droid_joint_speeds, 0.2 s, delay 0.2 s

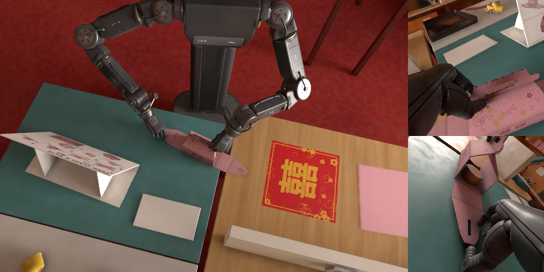R joints 24 73 -69 117 33 -19 24, 383 -227 0, 9 9 -99, 73 67 13, 23, tips 12 14 90, 13 64 92, 5 36 63, -8 34 56, -18 33 50. L joints 35 27 -51 107 43 -66 44, 475 -9 100, -21 -37 -90, -93 37 6, 0, tips 15 -35 103, 15 -46 106, 5 -38 52, -9 -36 47, -18 -35 42. Torso joints 759. Base. Camera 1036 -88 1332, -44 3 -90, -2 100 5

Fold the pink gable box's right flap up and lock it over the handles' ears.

[0.09, 0.16, 0.06, 0.27, 0.10, -0.11, 0.03, 0.71, 0.000, 0.000, 0.000, 0.000, 0.000, 0.000, 0.000, 0.000, 0.000, 0.000, 0.000, 0.000, 0.000, 0.000, 0.000, 0.03, -0.02, -0.01, -0.02, 0.02, -0.06, 0.01, 1.00, 0.000, 0.000, 0.000, 0.000, 0.000, 0.000, 0.000, 0.000, 0.000, 0.000, 0.000, 0.000, 0.000, 0.000, 0.000, 0.000, 0.000, 0.000, 0.00]
